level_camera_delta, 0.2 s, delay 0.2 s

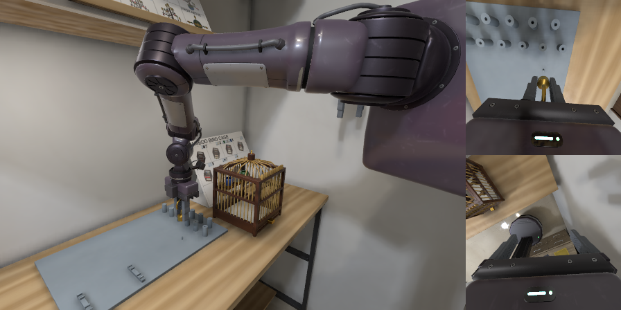R 460 74 909, 0 100 0, 86 0 51, 110. L -148 388 654, 0 100 0, 76 0 -65, 24. Base. Camera 487, 1 27 96, 100 -4 0

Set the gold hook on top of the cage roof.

R500500500 L529470522500483500476 B500500500
